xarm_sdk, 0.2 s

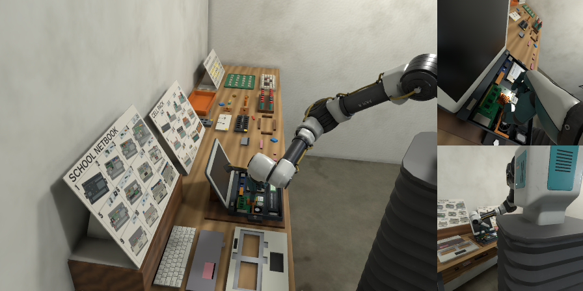R 181 -573 51, 0 0 -100, -86 -51 0, 20, tips 16 22 106, 17 72 108, 6 44 74, -10 40 66, -22 39 59. Base. Camera 1036 -113 810, -70 -51 -50, -60 80 3
arm.set_servo_cartesian([181.2, -573.2, 51.4, 180.0, 0.0, -59.7])
arm.set_gripper_position(179)
arm.move_thumb(16.5, 22.4, 106.5)
arm.move_index(16.7, 71.5, 107.7)
arm.move_middle(6.2, 43.7, 73.9)
arm.move_ring(-9.7, 40.1, 65.6)
arm.move_little(-21.6, 39.5, 59.4)
base.move(0.0, 0.0, 0.0)

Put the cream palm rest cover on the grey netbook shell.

arm.set_servo_cartesian([191.5, -563.7, 59.4, 180.0, 0.0, -49.0])
arm.set_gripper_position(217)
arm.move_thumb(15.9, 19.5, 106.4)
arm.move_index(16.1, 74.3, 107.6)
arm.move_middle(6.2, 43.7, 74.1)
arm.move_ring(-9.7, 39.4, 65.7)
arm.move_little(-21.3, 39.4, 58.7)
base.move(0.1, 0.1, 0.0)
